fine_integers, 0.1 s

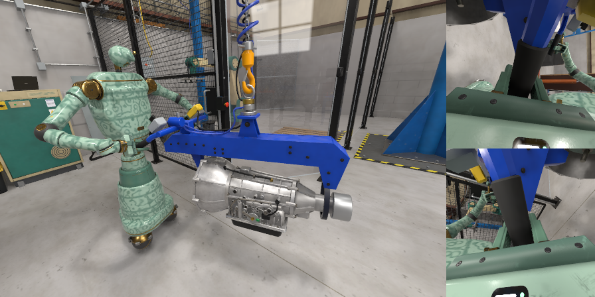R 390 -206 209, 20 94 -26, 47 -33 -82, 33. L 395 213 210, 18 -90 -41, -44 -44 78, 33. Base. Camera 1224 -947 538, -39 85 -34, 91 40 -5
39031,-20642,20942,-18446,-3216,-5357,3347,39504,21293,20977,19908,-3477,4777,3300,0,0,0

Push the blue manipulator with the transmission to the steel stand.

39502,-20693,20753,-18431,-3202,-5313,45,39867,21443,20850,19953,-3463,4794,32,1448,-517,2
